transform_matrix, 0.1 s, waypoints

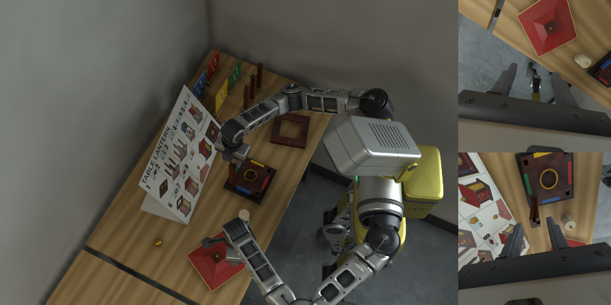R 492 -116 200, 1 1 -100, -93 37 0, 41. L 449 220 238, 0 0 -100, 0 -100 0, 60. Base. Camera 404 699 1856, 5 -45 -89, -100 -10 -1
right matrix: -0.365 -0.931 0.006 0.492 -0.931 0.365 0.011 -0.116 -0.012 -0.001 -1.000 0.200; gripper: 0.041
left matrix: 1.000 0.000 0.000 0.449 0.000 -1.000 0.001 0.220 0.000 -0.001 -1.000 0.238; gripper: 0.060
base: 0.000 0.000 0.000

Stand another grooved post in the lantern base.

right matrix: -0.367 -0.930 0.002 0.492 -0.930 0.367 0.011 -0.130 -0.011 0.002 -1.000 0.214
left matrix: 1.000 0.000 0.000 0.450 0.000 -1.000 0.000 0.220 0.000 0.000 -1.000 0.239
